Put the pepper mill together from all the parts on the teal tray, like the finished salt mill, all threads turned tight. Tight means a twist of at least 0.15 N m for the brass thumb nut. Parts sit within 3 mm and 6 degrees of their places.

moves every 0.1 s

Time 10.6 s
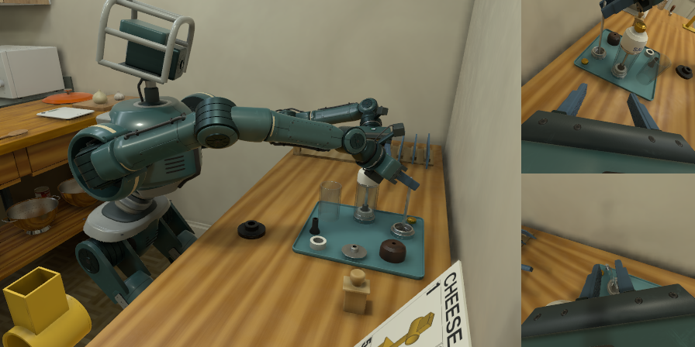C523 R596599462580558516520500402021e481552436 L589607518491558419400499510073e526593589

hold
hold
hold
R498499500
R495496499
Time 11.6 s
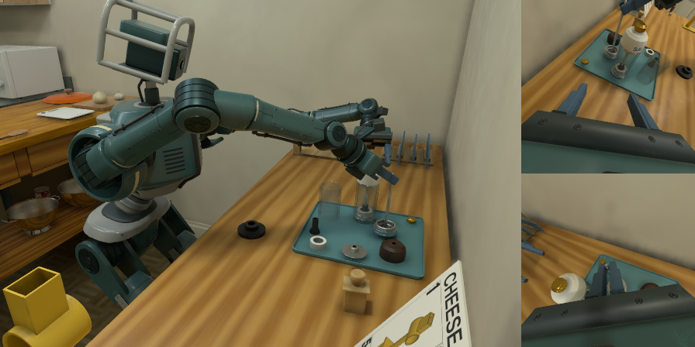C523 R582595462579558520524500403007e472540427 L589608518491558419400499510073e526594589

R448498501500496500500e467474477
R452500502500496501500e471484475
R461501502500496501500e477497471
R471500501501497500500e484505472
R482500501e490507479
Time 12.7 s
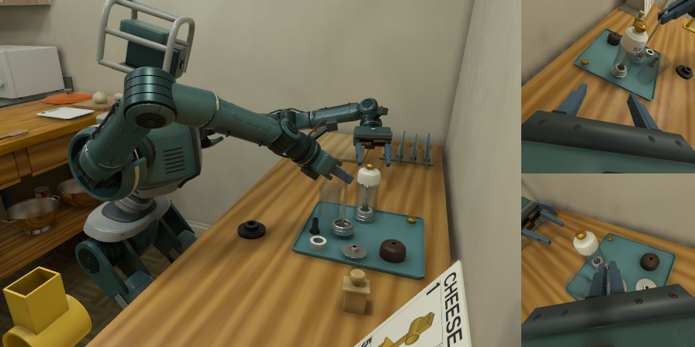C523 R557595463577558526532500405007e457534411 L589607518491558419400499510073e526593589

R500503501501500499500
R500506502
R499509501
R499508500
R500505500
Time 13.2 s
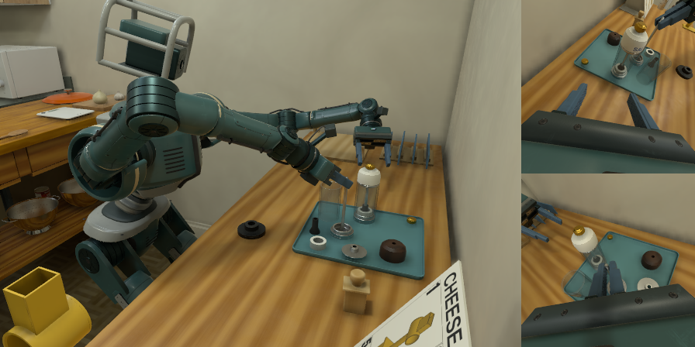C523 R557599463578557526532501405007e458538409 L589607518491558419400499510073e526593589

hold
hold
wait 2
R500501501500500500527
hold
R500500500
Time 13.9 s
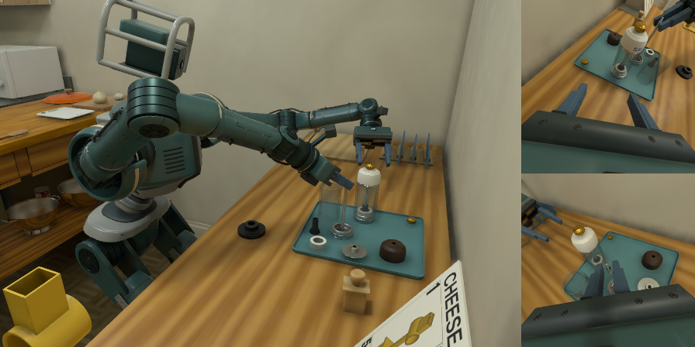C523 R557599463578557526532501405021e459538409 L589607518491558419400499510073e526593589

hold
hold
hold
R498502499500499500500
R494504498500498501500
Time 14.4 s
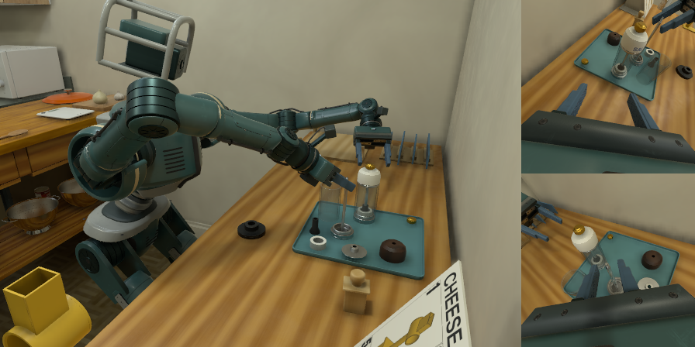C523 R556599463577557527532501405034e458538408 L589607518491558419400499510073e526593589

R488510496499497503500e495506490
R481515496498494504500e492512482
R475523499498491506500e492518479
R474527505497488508500e496518483
R476528509496488508500
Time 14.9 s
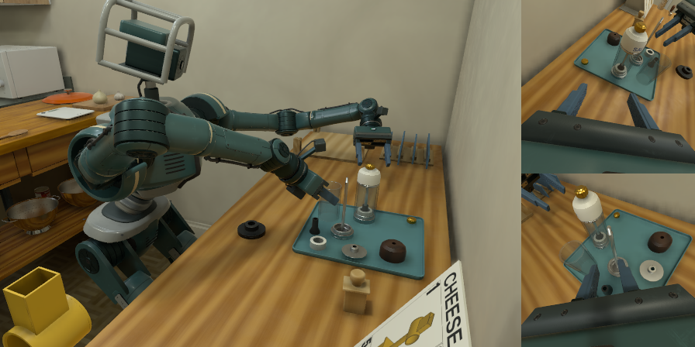C523 R545609463566566535546501411034e455544400 L589607518491558419400499510073e526594589

R479526510497490506500
R485521507498492504500
R492515504498495503500
R497509501
R499504501
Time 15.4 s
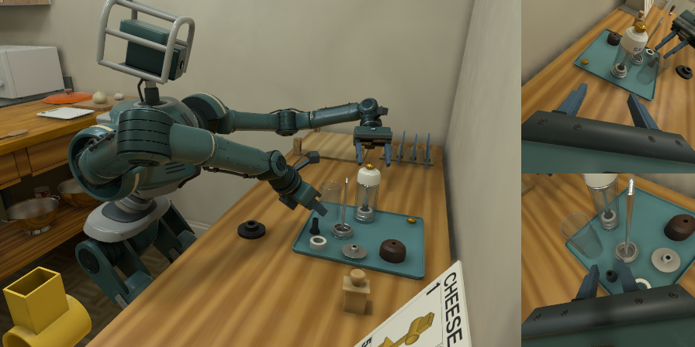C523 R540618465559571539554500416034e457548399 L589607518491558419400499510073e526593589

hold
hold
R500500500
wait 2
R500504500
R499508501
R499515501
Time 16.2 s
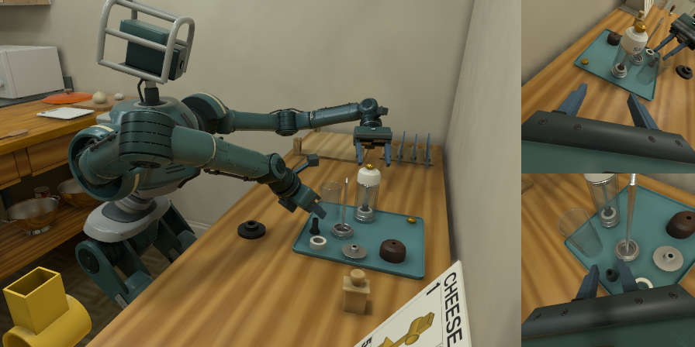C523 R539620466559571539554500416034e457549399 L589607518491558419400499510073e526593589

R500518501e506507501
R500516500e506507501
R500510500e503506499
R500505499e501504499
Re500501500
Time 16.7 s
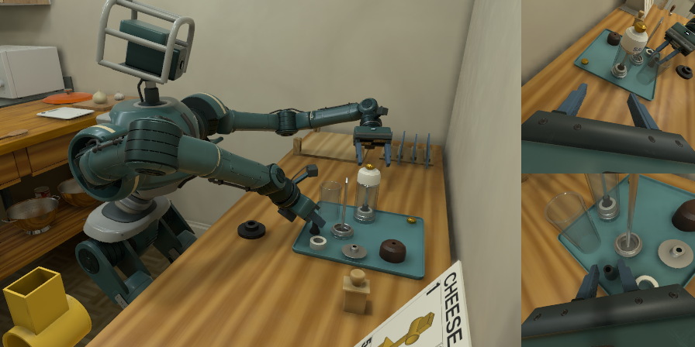C523 R539626466559571539554501416034e459552399 L589608518491558419400499510073e526593589

hold
hold
hold
R500500500500500500466
hold
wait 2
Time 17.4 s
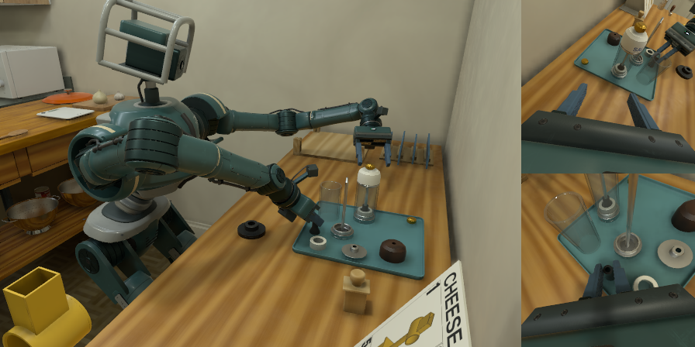C523 R539626466559571539554500416016e459552399 L589607518491558419400499510073e526594589

hold
hold
R500497500
R501492500e498499498
R502483500e495498496
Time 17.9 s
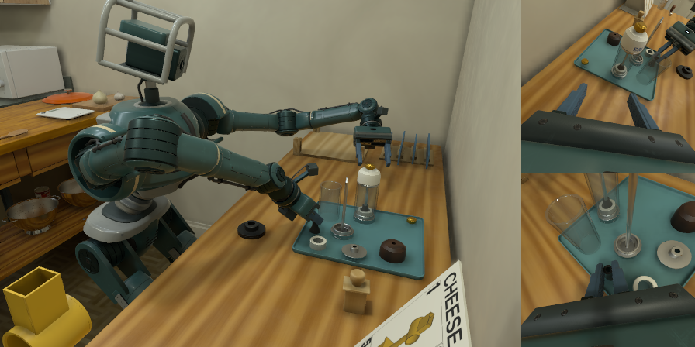C523 R539625466559571539554500416015e459551399 L589607518491558419400499510073e526593589

R504473500500498500500e493495497
R506461499500497500500
R508453499500497500500
R509447499501497500500
R510447500501496500500
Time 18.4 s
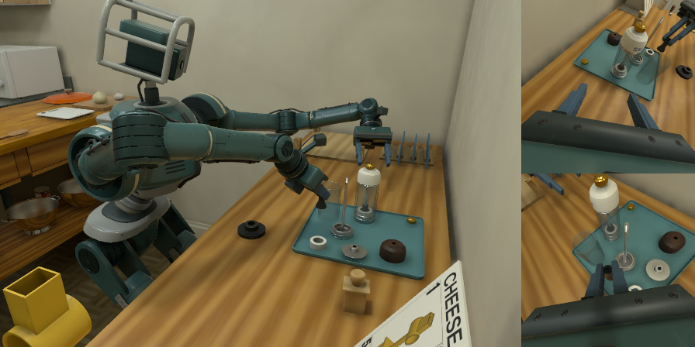C523 R543604465557571541558501418015e455549397 L589607518491558419400499510073e526593589

R511448499500496500500
R514451498500496500500
R518460498500496500500
R524475498500497500500
R524489498500498499500
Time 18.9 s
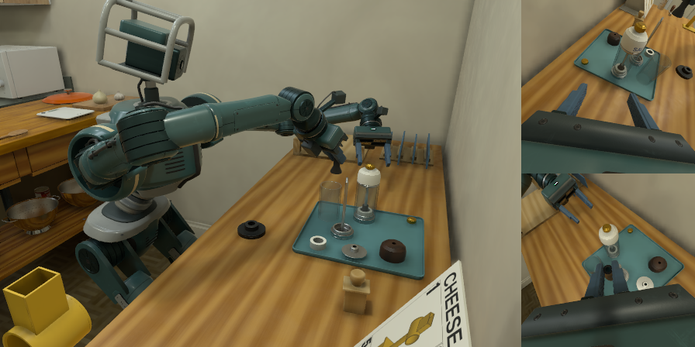C523 R551582464554571545563501423015e459548401 L589607518492558419400499510073e526593589

R518497498
R510500498
R504500499500500500500
hold
hold
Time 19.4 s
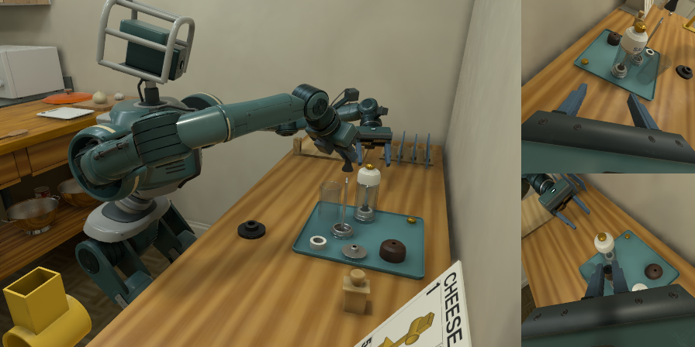C523 R557581464554571546564501423015e462550403 L589607518491558419400499510073e526593589

hold
hold
R501505500
R501510499e500500500
R501513499
R500513499
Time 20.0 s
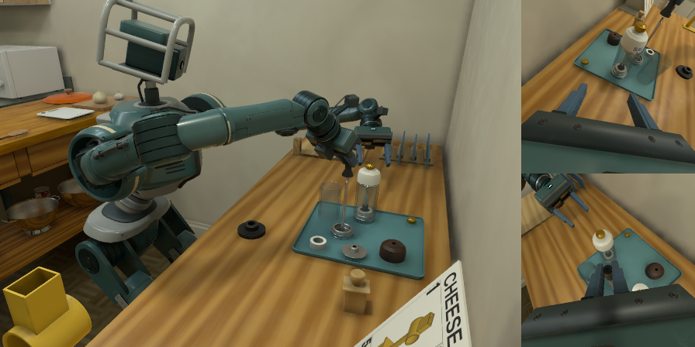C523 R557585463554571546564501423015e462550403 L589607518491558419400499510073e526594589

R500515500
R500517500
R500524500
R500533500
R501542500
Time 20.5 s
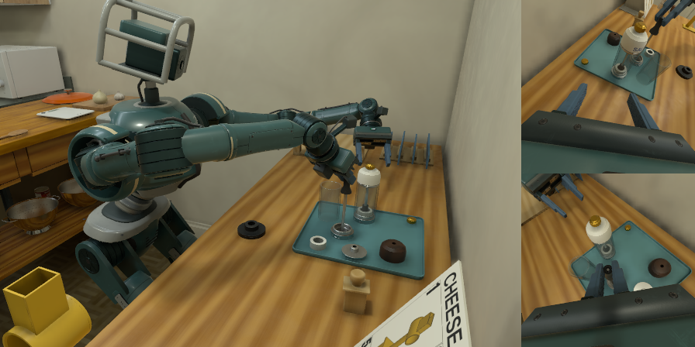C523 R557598463554571546564501423015e463555401 L589607518491558419400499510073e526593589

R501548499
R500550500
R500547500
R500539500
R500529500
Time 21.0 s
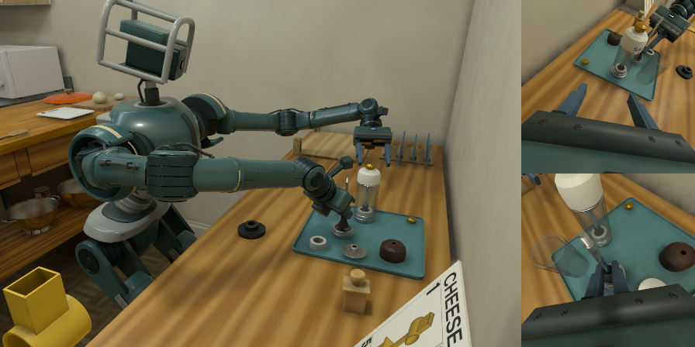C523 R557621463554571546564501423015e466565400 L589607518491558419400499510073e526593589

R500519500
R500512500
hold
hold
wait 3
R500502500500500501539
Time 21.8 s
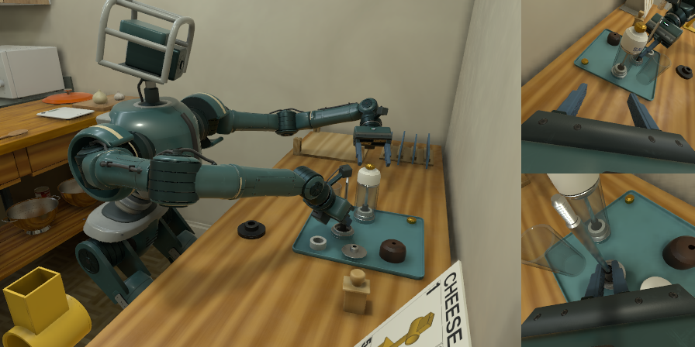C523 R557625463554570546564500423015e467567400 L589607518491558419400499510073e526593589

hold
hold
hold
hold
hold
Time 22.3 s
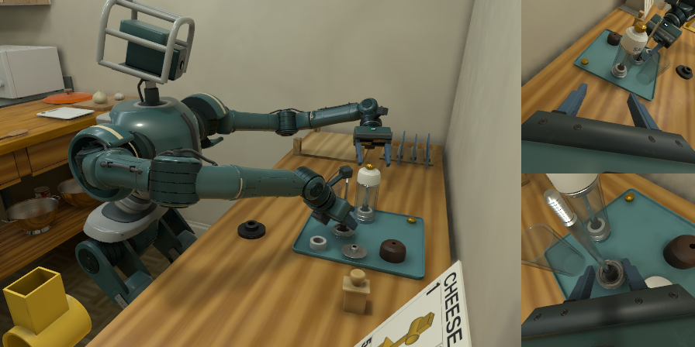C523 R557626463554571546564501423054e467568400 L589607518491558419400499510073e526593589

hold
hold
R498499499
R495499496499498499500
R489498491500496499500
R483496486500494500500e484504484
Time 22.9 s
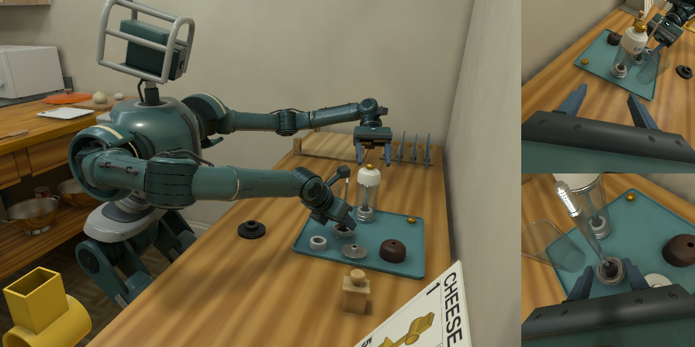C523 R555625462553571547566500425054e465568398 L589607518491558419400499510073e526593589

R477494482500491500500e478505480
R472492479500489500500
R470494479500489500500
R474496482500490500500
R482501488500493501500
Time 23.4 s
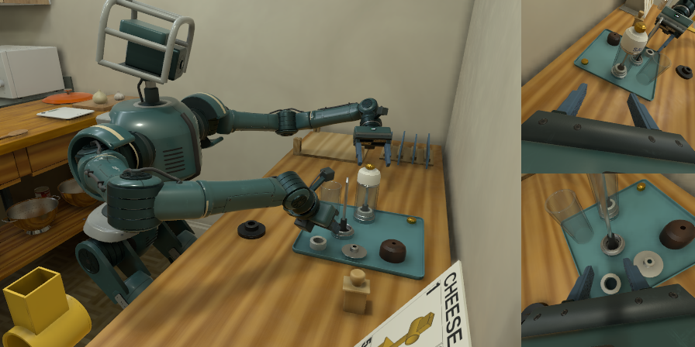C523 R541622452544571555578500438054e452572387 L589607518491558419400499510073e526593589

R491504493500496501500
R496505497
R499502498500499500500
hold
R500500500
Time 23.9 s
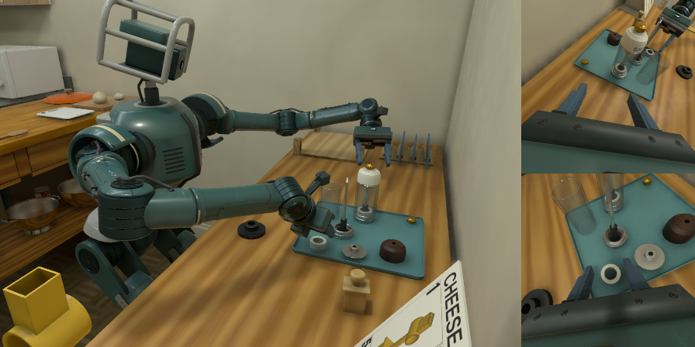C523 R539623449542571557581500441054e450574385 L589607518491558419400499510073e526593589

hold
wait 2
R500503500
R500506500
R500511500
R501513500500500501500
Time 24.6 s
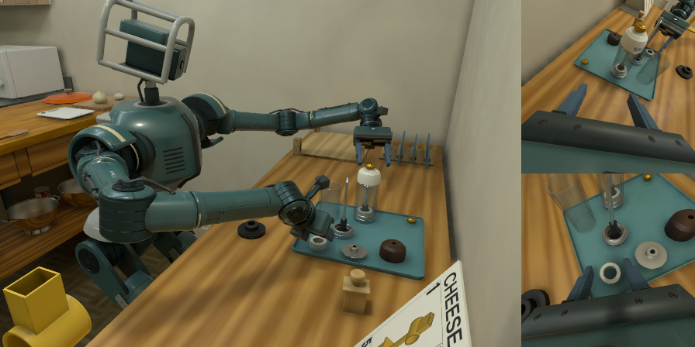C523 R539627450541571557581500441054e450575385 L589607518491558419400499510073e526593589

R500512500
R500507500
R500504501
hold
R500500500
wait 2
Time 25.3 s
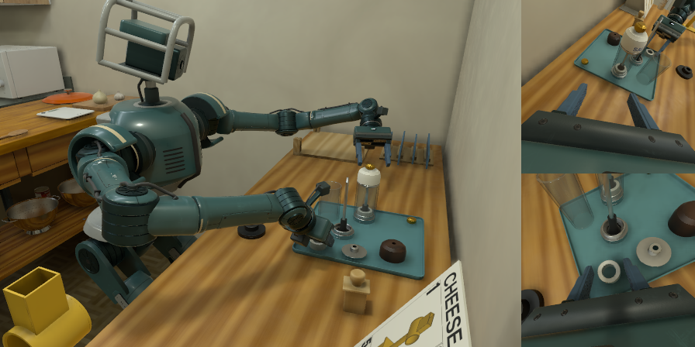C523 R539630450541571557581501441054e451577386 L589607518491558419400499510073e526593589

hold
R500500500500500500460
R500500500500500500460
R500500500500500500460
R500500500500500500460
R500500500500500500490
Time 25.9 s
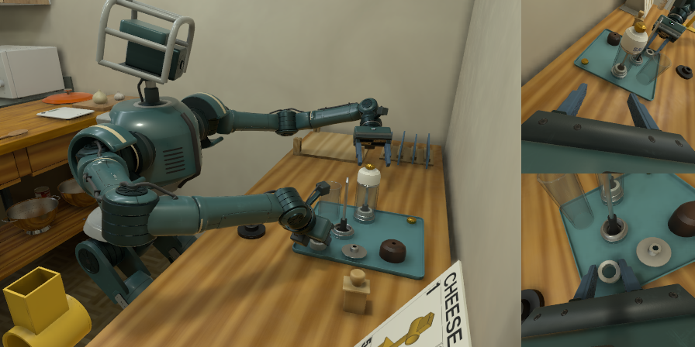C523 R539629450541571557581501441039e451577386 L589607518491558419400499510073e526593589

R500500500500500500490
R500497500500500500490
R501492501
R503482502
R505471504
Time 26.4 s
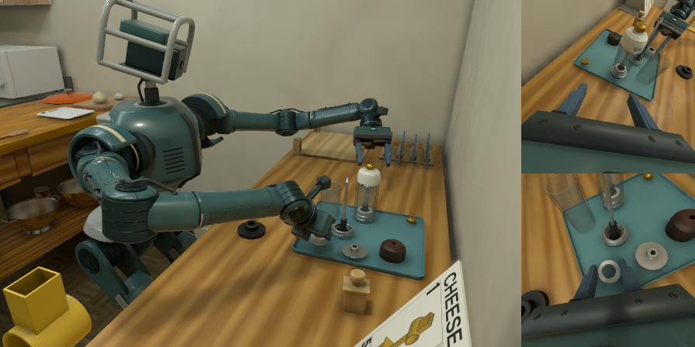C523 R539624450541571557581501441038e451575386 L589607518491558419400499510073e526593589

R508460507
R510452509e506475508
R511447509
R511446510
R513448511
